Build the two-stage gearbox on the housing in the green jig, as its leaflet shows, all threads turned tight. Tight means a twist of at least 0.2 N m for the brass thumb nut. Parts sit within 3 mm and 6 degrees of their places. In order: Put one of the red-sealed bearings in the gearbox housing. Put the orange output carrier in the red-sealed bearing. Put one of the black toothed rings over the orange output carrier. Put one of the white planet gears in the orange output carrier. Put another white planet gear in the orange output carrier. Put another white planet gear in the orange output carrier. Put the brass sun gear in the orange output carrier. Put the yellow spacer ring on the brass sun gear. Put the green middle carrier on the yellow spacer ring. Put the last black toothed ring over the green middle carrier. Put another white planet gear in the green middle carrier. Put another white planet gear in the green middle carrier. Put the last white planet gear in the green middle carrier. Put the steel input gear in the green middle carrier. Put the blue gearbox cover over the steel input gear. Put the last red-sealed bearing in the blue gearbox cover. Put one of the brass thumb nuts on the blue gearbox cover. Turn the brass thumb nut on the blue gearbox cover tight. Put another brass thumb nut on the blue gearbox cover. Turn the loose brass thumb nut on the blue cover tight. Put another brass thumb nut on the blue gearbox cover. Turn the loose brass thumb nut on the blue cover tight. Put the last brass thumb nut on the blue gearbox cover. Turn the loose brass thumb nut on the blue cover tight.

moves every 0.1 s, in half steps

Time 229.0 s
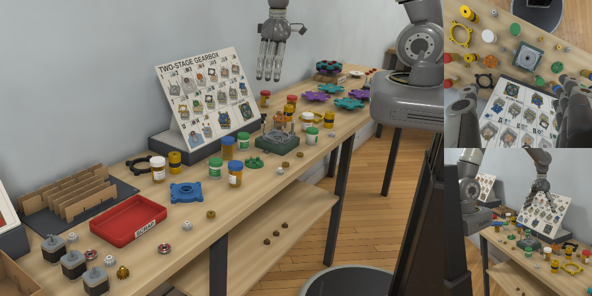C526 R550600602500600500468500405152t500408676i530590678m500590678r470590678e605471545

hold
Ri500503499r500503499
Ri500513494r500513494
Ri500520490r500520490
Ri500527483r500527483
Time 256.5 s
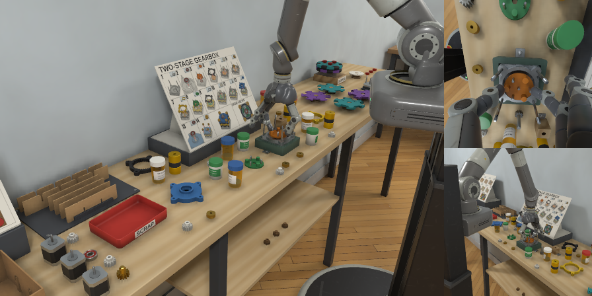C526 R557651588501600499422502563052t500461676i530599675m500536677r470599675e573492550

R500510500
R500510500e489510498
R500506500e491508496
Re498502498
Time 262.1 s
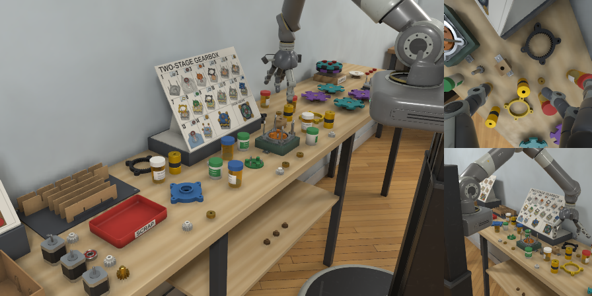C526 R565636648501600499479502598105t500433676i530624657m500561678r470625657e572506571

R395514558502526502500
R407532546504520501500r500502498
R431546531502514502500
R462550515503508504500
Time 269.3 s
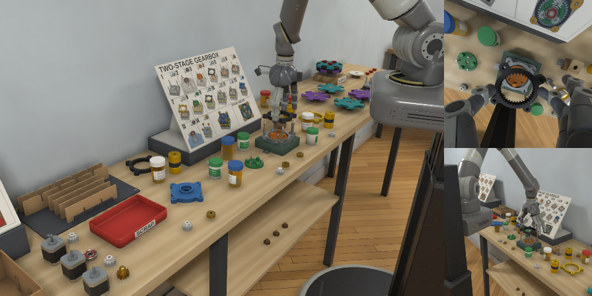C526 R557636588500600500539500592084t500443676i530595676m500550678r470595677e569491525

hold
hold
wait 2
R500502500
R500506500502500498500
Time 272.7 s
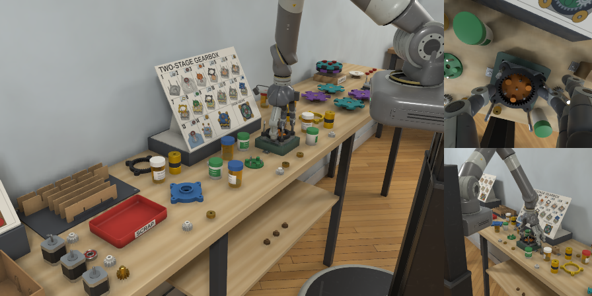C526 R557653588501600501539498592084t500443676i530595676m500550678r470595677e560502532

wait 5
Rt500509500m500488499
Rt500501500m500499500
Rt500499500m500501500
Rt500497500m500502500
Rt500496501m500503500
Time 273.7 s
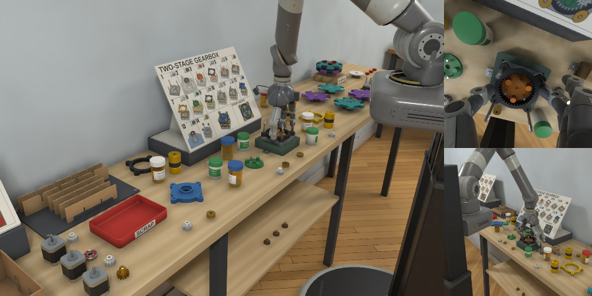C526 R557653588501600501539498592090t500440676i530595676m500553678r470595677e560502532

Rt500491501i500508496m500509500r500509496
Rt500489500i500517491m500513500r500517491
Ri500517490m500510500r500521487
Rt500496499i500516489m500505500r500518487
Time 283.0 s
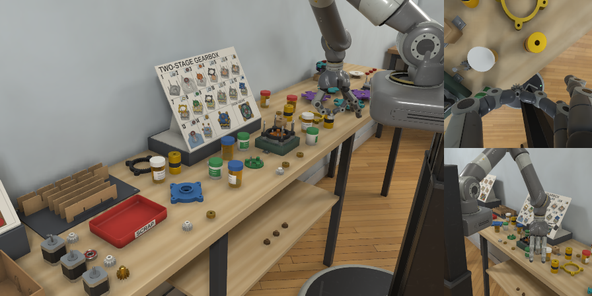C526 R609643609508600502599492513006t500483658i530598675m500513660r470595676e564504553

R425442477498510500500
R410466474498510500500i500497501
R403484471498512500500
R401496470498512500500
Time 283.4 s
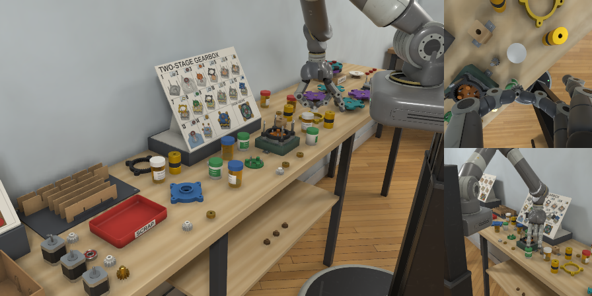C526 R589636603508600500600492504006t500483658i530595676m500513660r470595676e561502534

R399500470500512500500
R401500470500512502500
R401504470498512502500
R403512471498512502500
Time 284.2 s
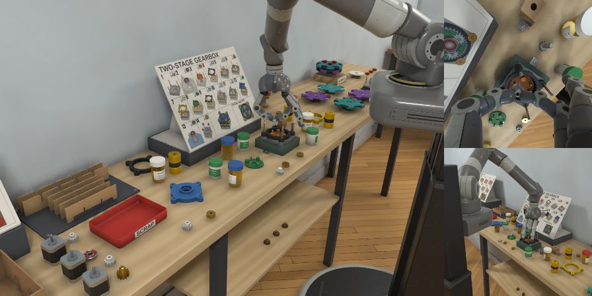C526 R553646592508600499599492488006t500483658i530595676m500513660r470594676e552517513

R492534499
hold
R502502500
R502500500
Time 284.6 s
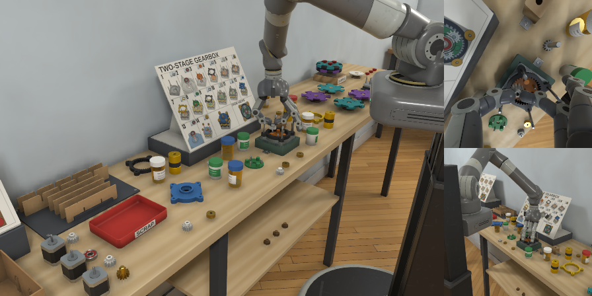C526 R552649592507600499599493488006t500483658i530595676m500513660r470594676e550519514

hold
hold
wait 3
R500506500
R500510500500500502500
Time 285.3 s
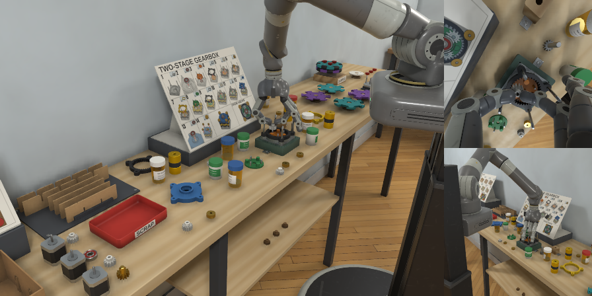C526 R552649592507600499599493488006t500483658i530595676m500513660r470594676e550520514

R500508500
hold
hold
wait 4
R500502500
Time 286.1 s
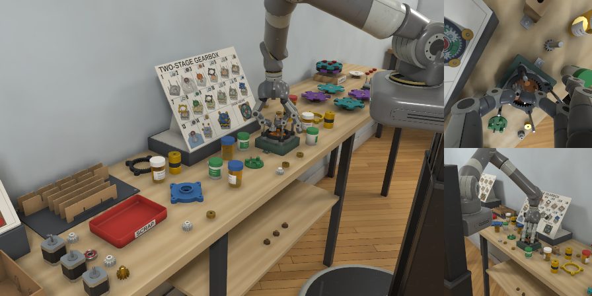C526 R552650592506600499599494488006t500483658i530595676m500513660r470594676e550520515

R502506500500498500500
R502510500
R500512500
R500512500
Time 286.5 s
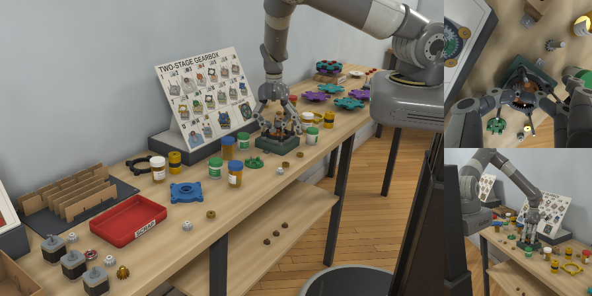C526 R552652592506600499599494489006t500483658i530595676m500513660r470594676e549521515

R500512500
R500508500
hold
hold
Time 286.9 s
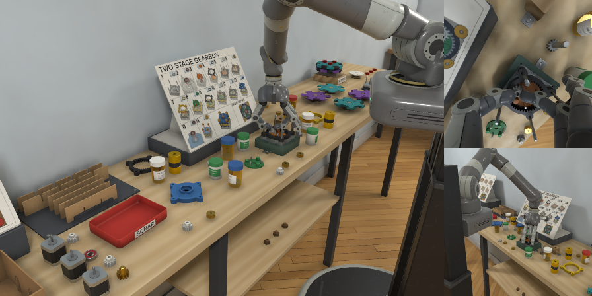C526 R552654592506600499599494489006t500483658i530595676m500513660r470594676e549522516

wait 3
Rt500502499m500496498
Rt500499500m500499500
Rt500498500m500502500
Rt500497500m500503500
Rt500497500
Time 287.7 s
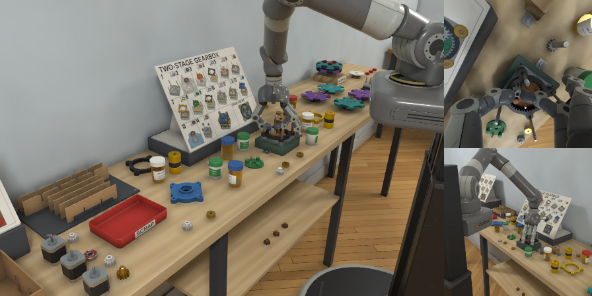C526 R552654592506600499599494489009t500482658i530595676m500514660r470594676e549522516

Rt500499500i500512494m500503500r500513494
Ri500517491r500517491
Ri500517490m500501500r500517490
Ri500516489r500513491
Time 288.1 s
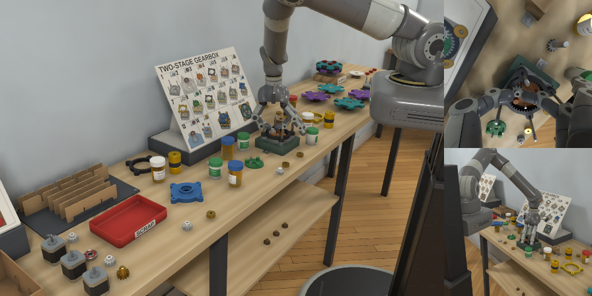C526 R552654592506600499599494489013t500481658i530610668m500517660r470610669e549522516

Ri500513490r500512490
Rr500510492
Ri500505496r500507494
hold
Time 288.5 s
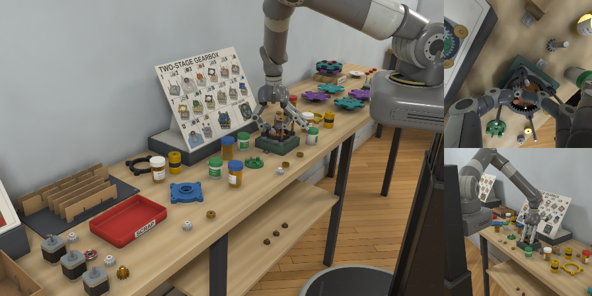C526 R552654592506600499599494489013t500481658i530623658m500517660r470624658e549522516

R500488500t500499500
R500464498r500503497e509482484
R495440487500496500500
R486422466500492500500
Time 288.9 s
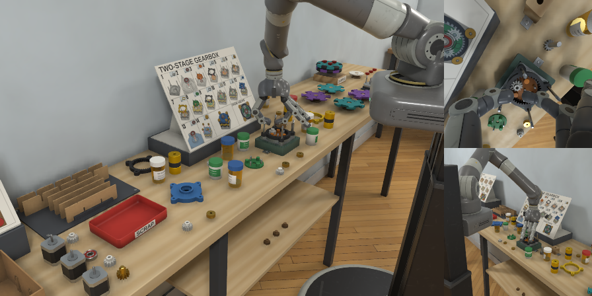C526 R552647590506600499599494490014t500480658i530624657m500517660r470621660e551518512

R475430440500486500500r500505496
R463456409498480500500
R452482393498478502500r500502498
R447494388498478502500
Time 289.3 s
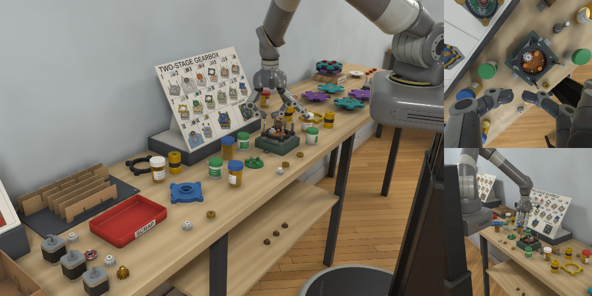C526 R544636572504600500600496503014t500480658i530624657m500517660r470625657e561507496

R447500388498478500500
R445500388498480500500
R443500389498482502500
R441500391498482502500e533510435
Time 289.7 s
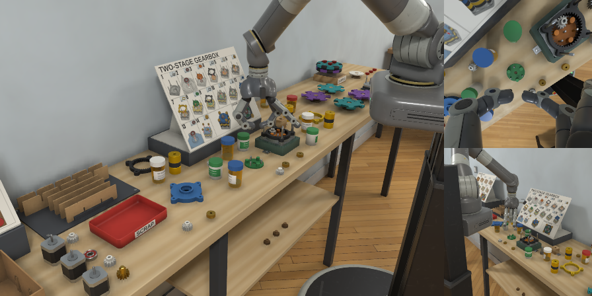C526 R532636548503600500598497519014t500480658i530624657m500517660r470625657e569507480

R441500393498482502500
R441500391498484502500
R441500393498484502500
R440500393498484502500
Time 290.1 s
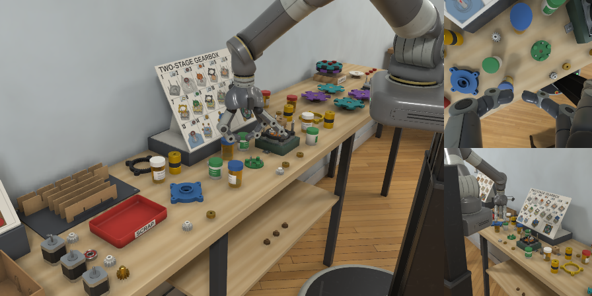C526 R519636523502600500595498531014t500480658i530624657m500517660r470625657e576510467

R440500393498484502500
R440502393498484502500
R438500394500486502500
R438500394500488502500
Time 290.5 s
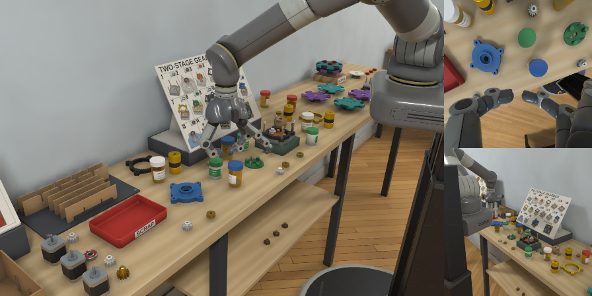C526 R505636499501600501591498542014t500480658i530624657m500517660r470625657e579515460

R438500394498486502500e498540476
R436502396498486502500
R437512400498488502500
R439528403498488502500
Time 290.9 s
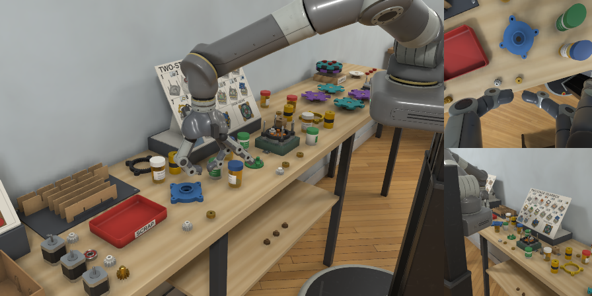C526 R491637476501600501586499551014t500480658i530624657m500517660r470625657e578525455

R448550418498490502500
R463572442498492502500
R480576467
R492562489
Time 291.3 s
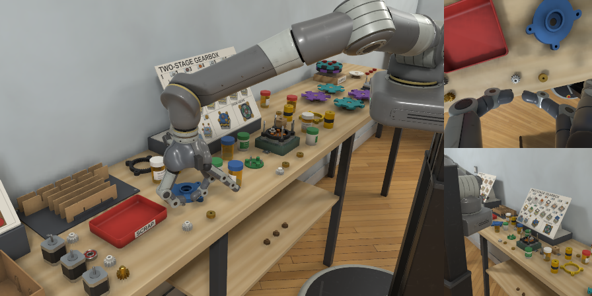C526 R483651462501600501583498556014t500480658i530624657m500517660r470625657e572540455

R498538500
R500516502
hold
hold
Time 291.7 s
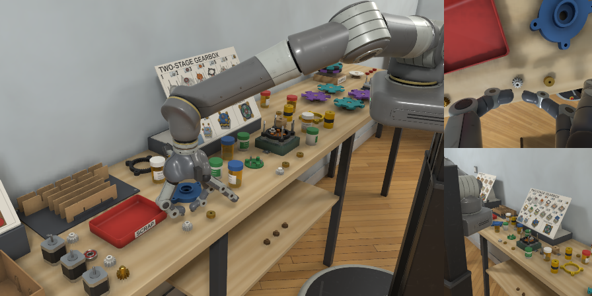C526 R483656461500600500583500556014t500480658i530624657m500517660r470625657e571543455

R500500502
hold
hold
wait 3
R500512502
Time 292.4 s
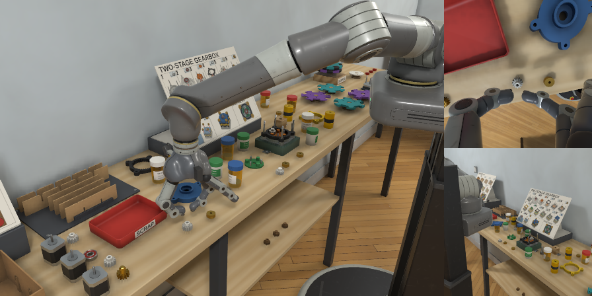C526 R483656462500600500583500556014t500480658i530624657m500517660r470625657e571543455

R500526502
R498532502
R498530500
R500524500
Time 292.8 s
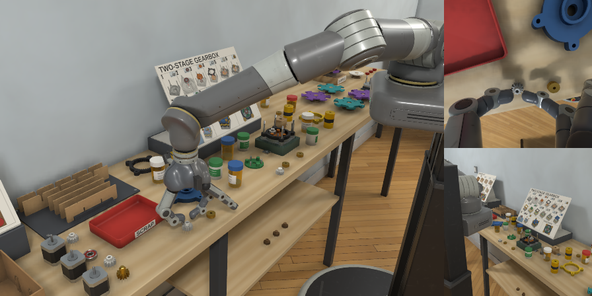C526 R483663462500600500583500556014t500480658i530624657m500517660r470625657e570547455

R502518500
hold
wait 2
R500500500
Rt500505500m500496500
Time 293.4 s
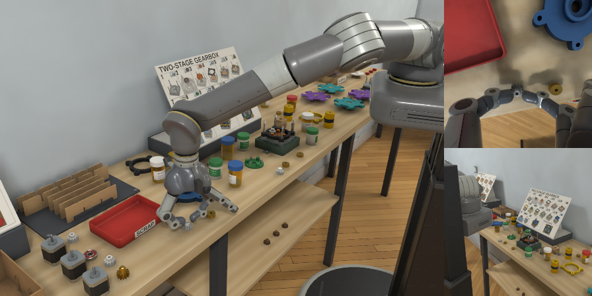C526 R483665462500600500583500556014t500480658i530624657m500517660r470625657e569548455

Rm500495500
Rt500505500m500495500
Rt500504500m500495500
Rt500500499m500498499
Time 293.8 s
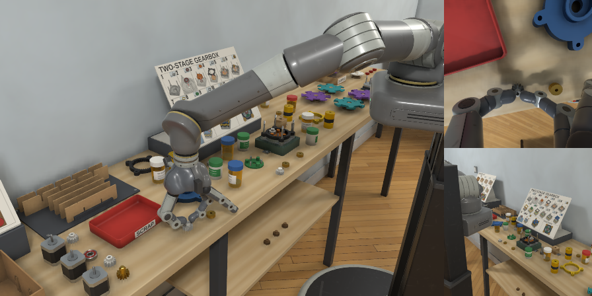C526 R483664462500600500583500556006t500484659i530624657m500513661r470625657e569548455

Rt500501498i500498502m500495497r500496503
Rt500503497i500493506m500494496r500493506
R500496500i500492507r500492506
R500492500t500504498i500492507m500494497r500492506
